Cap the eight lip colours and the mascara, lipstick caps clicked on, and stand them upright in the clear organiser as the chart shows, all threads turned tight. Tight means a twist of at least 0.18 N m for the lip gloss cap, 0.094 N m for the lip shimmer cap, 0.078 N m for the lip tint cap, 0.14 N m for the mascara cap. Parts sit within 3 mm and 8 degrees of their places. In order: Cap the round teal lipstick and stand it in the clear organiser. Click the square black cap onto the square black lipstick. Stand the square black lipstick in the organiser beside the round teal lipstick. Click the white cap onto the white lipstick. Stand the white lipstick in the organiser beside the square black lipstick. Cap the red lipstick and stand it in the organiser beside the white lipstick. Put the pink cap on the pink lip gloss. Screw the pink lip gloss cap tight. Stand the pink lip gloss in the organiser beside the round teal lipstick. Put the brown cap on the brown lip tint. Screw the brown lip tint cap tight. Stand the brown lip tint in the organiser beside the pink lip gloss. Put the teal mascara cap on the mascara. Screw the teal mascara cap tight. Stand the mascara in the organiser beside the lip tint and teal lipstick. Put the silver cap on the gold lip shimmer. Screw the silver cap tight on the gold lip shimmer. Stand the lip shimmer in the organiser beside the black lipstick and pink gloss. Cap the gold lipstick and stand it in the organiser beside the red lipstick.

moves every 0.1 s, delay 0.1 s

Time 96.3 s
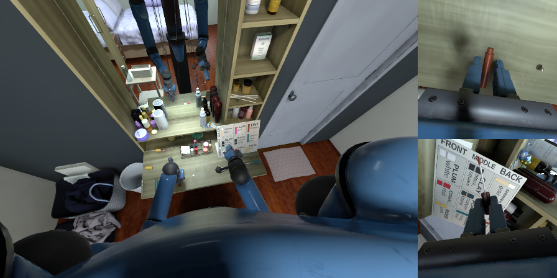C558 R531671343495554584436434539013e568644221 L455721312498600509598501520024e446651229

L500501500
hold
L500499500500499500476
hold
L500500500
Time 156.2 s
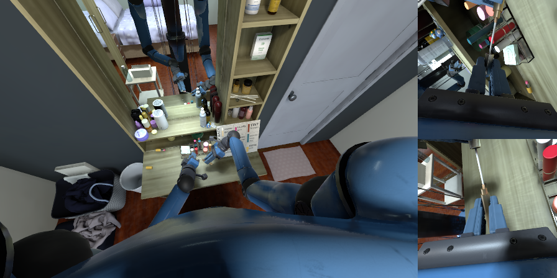C558 R497702334431561461482539591013e549647280 L479685338503553585437567460013e439650219

hold
hold
L504503499
L509507498
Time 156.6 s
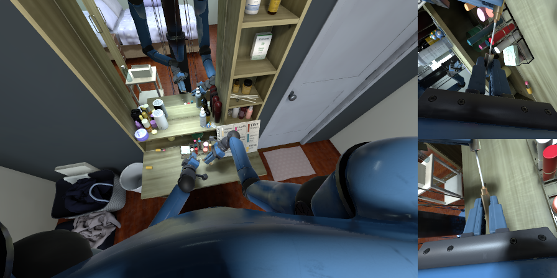C558 R497702334431561461482539591013e549647280 L479686338503553585437567460013e439650219

L512510498
L514512498
L514511497
L512509497
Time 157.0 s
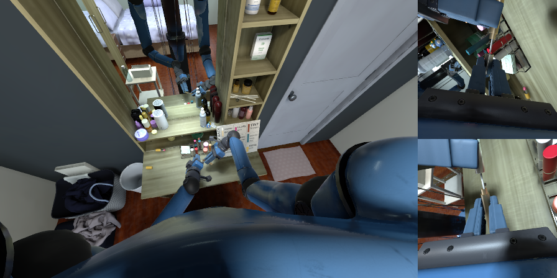C558 R497702334431561461482539591013e549647280 L485691337502553585437567460013e439650221

L508507498
L505504499499500500510
L502501500499500500509
hold
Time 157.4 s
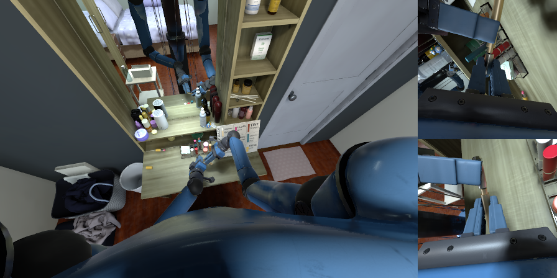C558 R497702334431561461482539591013e549647280 L488693337502554584437566459013e440651223

L500500500
hold
hold
L500500500500501499500
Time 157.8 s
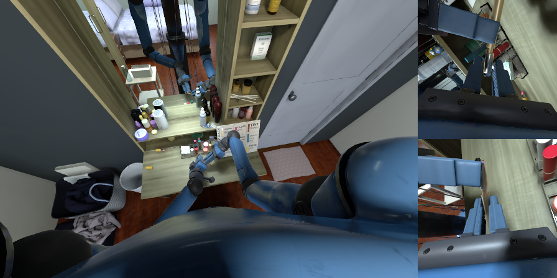C558 R497702334431561461482539591013e549647280 L488693337502554584437566459022e440651223

L501501500497507496500
L501502499493513494500
L500501499492516493500
L500500500493517493500
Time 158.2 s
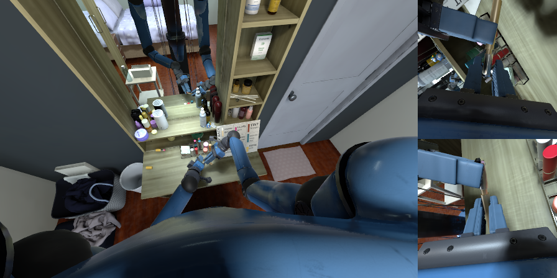C558 R497702334431561461482539591013e549647280 L488694337517559579436568463022e440650221

L501499501493517493500
L502499500491518493500
L502499500491520493500
L502500499490523492500
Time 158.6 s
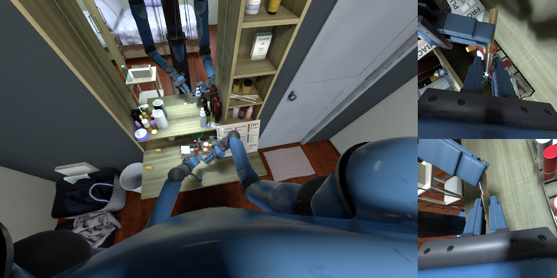C558 R497702334431561461482539591013e549647280 L488694337543565563435571472022e444651221

L502500499489525492500
L501499499489526493500
L501499499488526495500
L501499499488525496500
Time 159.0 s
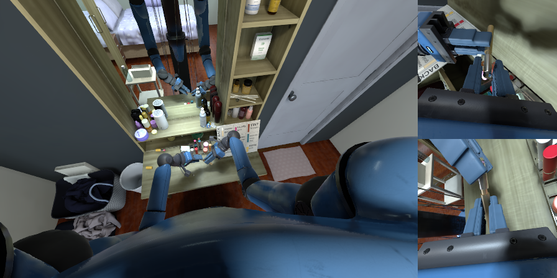C558 R497702334431561461482539591013e549647280 L489694336569566531435575485022e447651236

L500499499489524497500
L500499499490522498500
L500499499492518498500
L500500499495511499500
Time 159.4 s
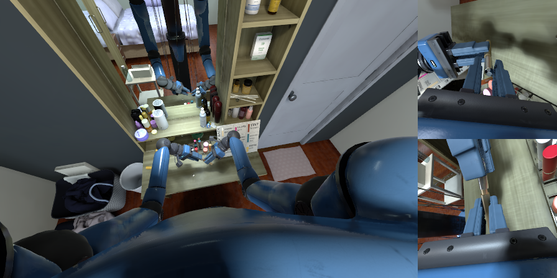C558 R497702334431561461482539591013e549647280 L489693336576564495435576496022e446648258

L500500499498504500478
hold
hold
hold
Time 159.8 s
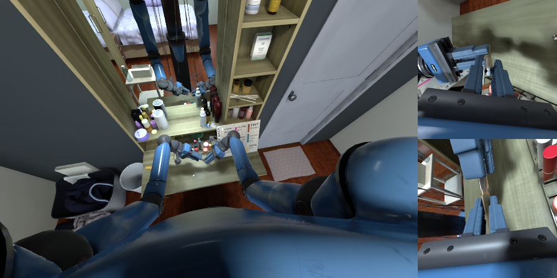C558 R497702334431561461482539591013e549647280 L489694336576564488436577498014e446646264

hold
hold
hold
hold
L500500500483485503500
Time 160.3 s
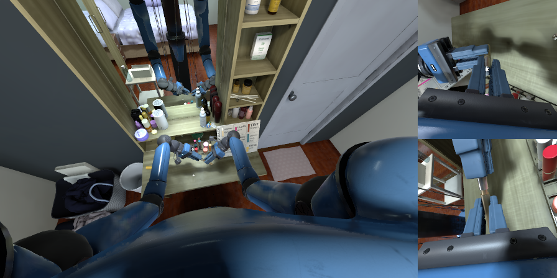C558 R497702334431561460482539591013e549647280 L489694336576564488436576497013e446646264

R500499499 L501501500465471506500
R501499499 L501501500460466507500
R501499500 L501501500460465507500
R500500500 L500501500460465507500
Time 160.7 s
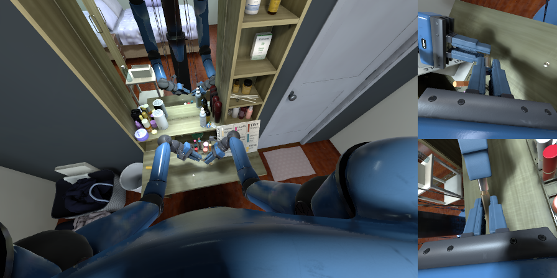C558 R497702334431561461483539591013e549647280 L489694336576564487441560446013e446646264

R499500501 L500500500459466507500
R499500500 L500500500459466507500
R500500498 L500500500459466507500
R501499498 L500500500459466507500
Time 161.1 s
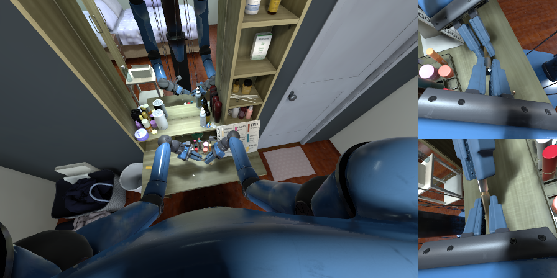C558 R497702334431561460482539591013e549647281 L489694336576564488480505402013e446646264

R501498499 L500499500459465507500
R501498500 L500500500460465507500
R501499501 L500500500460466507500
R499499501 L499500500459466508500
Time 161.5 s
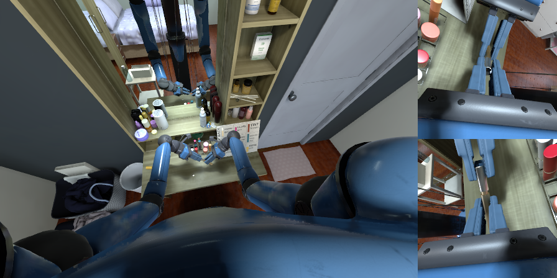C558 R497702334431561461483539591013e549647280 L489694336576564487532447422013e446646264

R497498501 L499500500462468507500
L500500499477480504500
L500500499492493502500
R500499500
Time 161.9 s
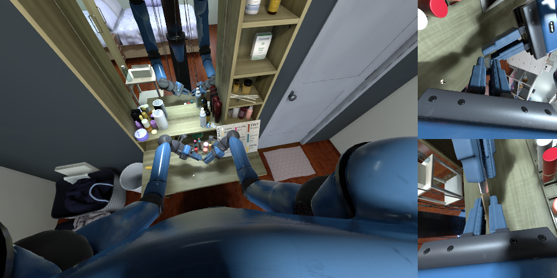C558 R496701334432561460482539590013e549647280 L489694336576564488561424477013e446646264

hold
L500500500503503500500
L500501500517515497500
L500501499532528495500
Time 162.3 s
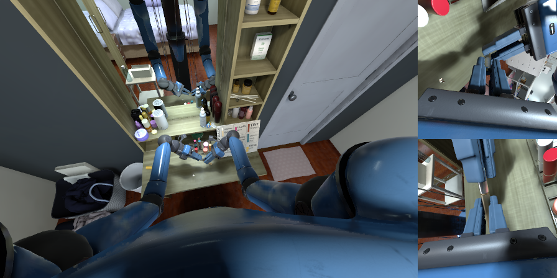C558 R496701334431561460482539590013e549647280 L489694336576564488561424476013e446646264

L500500499539533494500
L500500499541534493500
L500500499541535493500
L500500500541535494500
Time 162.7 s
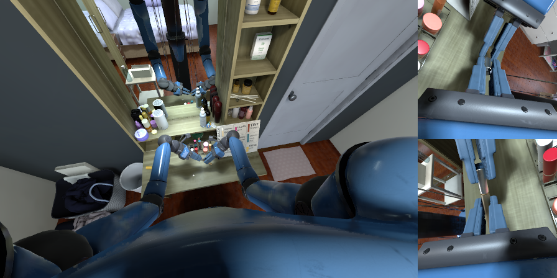C558 R496701334432561460482539591013e549647280 L489694336576564488528451418013e446646264

L500500500541534494500
L500500500541534493500
L500500500541535493500
L500500500541535494500
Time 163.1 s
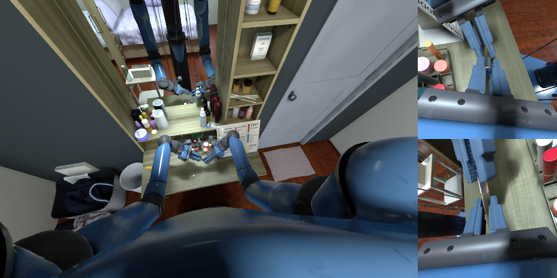C558 R496701334432561461482539591013e549647280 L489694336576564488476511404013e446646264

L500500500541534494500
L500500500540534493500
L500500500541534493500
L500500500541535493500
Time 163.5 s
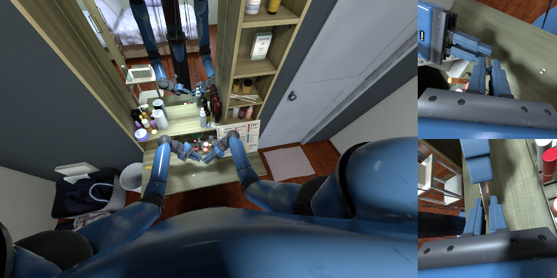C558 R496701334432561461483539591013e549647280 L489694336576564488439563452013e446646264

L500500500541534494500
L500500500541534494500
L500500500541535493500
L500499500541535493500
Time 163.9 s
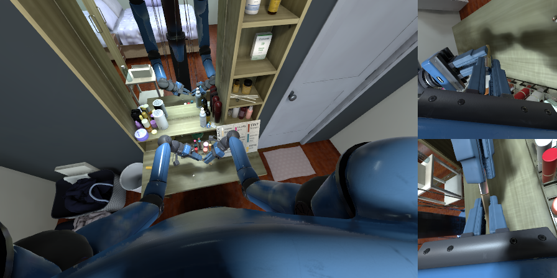C558 R496701334431561461482539591013e549647280 L489694336576564488442575531013e446646264

L500499500541534493500
L500500500541534493500
L500500500541534493500
L500499500541535493500
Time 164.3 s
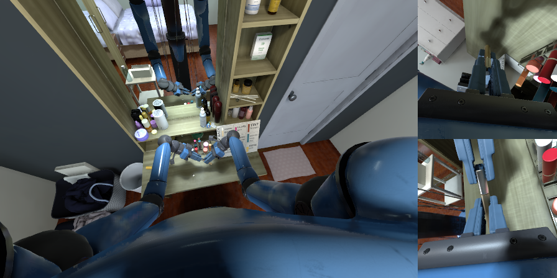C558 R496701334431561461482539591013e549647280 L489694336576564487483538591013e446646264

L500499500541535493500
L500499500540534493500
L500500499540534493500
L500499499541534493500
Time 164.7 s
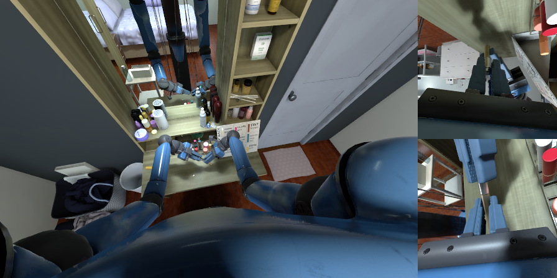C558 R496701334431561461482539590013e549647280 L489694336576564487535477591013e446646264

L499499499541535493500
L499499500538533494510
L500500500523520496507
hold
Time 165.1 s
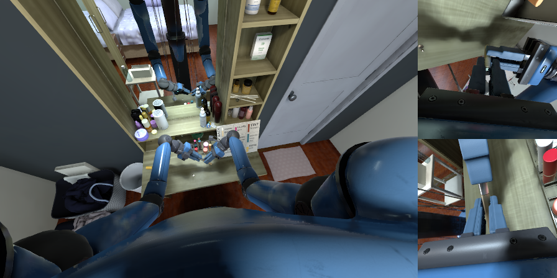C558 R496701334431561461482539591013e549647280 L489694336576564487564431534013e446646264

L499499499501501500500
L499499499498498500500
L500500500483486503500
L500500500468473506500
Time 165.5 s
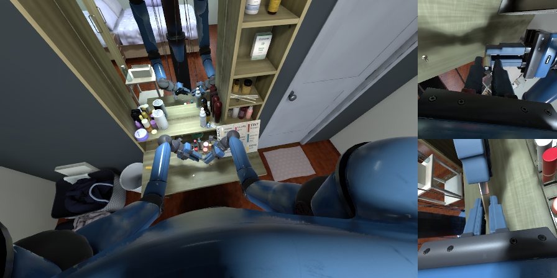C558 R496701334431561461482539591013e549647280 L489694336576564487565429527020e446646264

L500500500462468506500
L500500500461467506500
L500499500461467507500
L500499500460467507500
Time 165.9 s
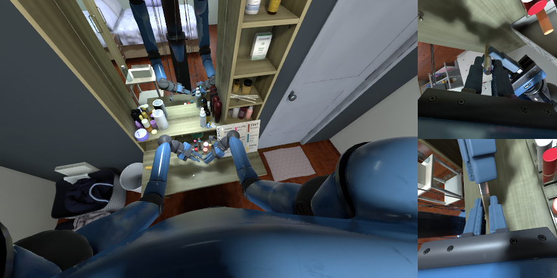C558 R496701334431561461482539591013e549647280 L489694336576564487544465583020e446646264

L501500499460467506500
L500500500461467506500
L500500500461467507500
L500500500460467507500
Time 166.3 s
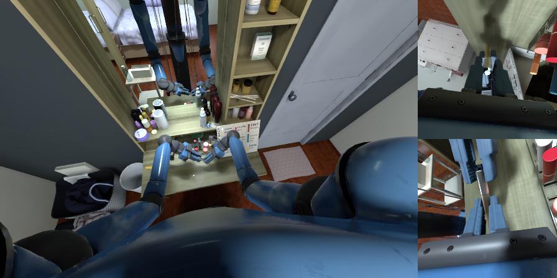C558 R496701334431561461482539591013e549647280 L489694336576563487496525597020e446646264

L500500499460466507500
L500499500464469506480
L500499500478481504500
hold
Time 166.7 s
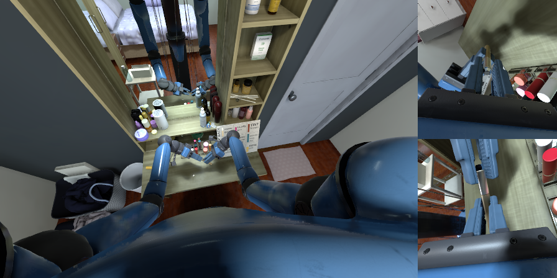C558 R496701334431561461482539591013e549647280 L489694336576564488451569554020e446646264

L500500500499499500500
hold
hold
hold
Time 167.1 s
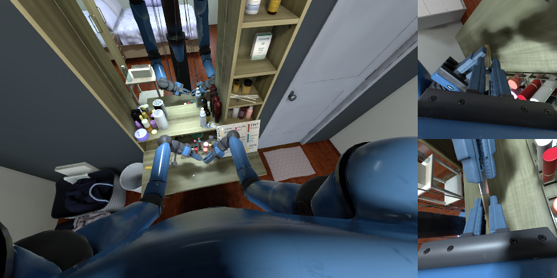C558 R496701334432561461482539591013e549647280 L489694336576564488447572546013e446646264

L500500500517514497500
L500500500534529494500
L500500500539533494500
R500499499500499501500 L500500499537531494500
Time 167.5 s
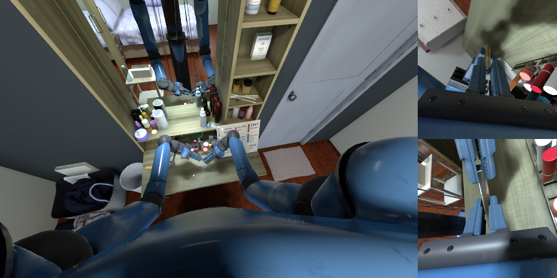C558 R496701334431561461483539591013e549647280 L489694336576564487469553579013e446646264

R500500500500500500500 L500500500488490502500
hold
hold
hold
